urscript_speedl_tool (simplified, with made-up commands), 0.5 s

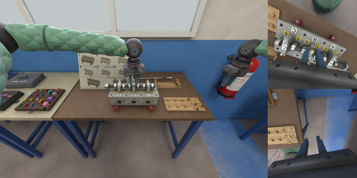R 559 379 506, 0 100 0, 99 0 14, 28. L -3 370 493, 0 100 0, -99 0 -17, 21. Base. Head 0 39. Camera 531, 0 64 77, 100 0 0

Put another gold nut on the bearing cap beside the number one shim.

right: speedl(in_tool([0.000, -0.001, -0.001, 0.00, 0.00, 0.00]), a=5)
right: rq_move(191)
left: speedl(in_tool([0.014, -0.042, -0.041, 0.00, 0.01, -1.00]), a=5)
left: rq_move(207)
set_base([0.000, 0.000, 0.000])
set_head([0.00, 0.00])
